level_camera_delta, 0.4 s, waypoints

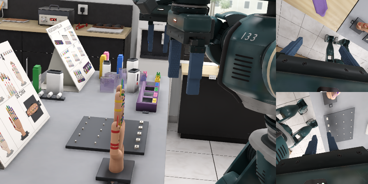R 68 193 1176, 0 100 0, -100 0 8, 30. L 94 180 765, 0 100 0, -19 0 98, 110. Base. Camera 512, 2 27 96, 100 -7 0

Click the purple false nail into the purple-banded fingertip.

R505500506500500499500 L500500500 B500500500
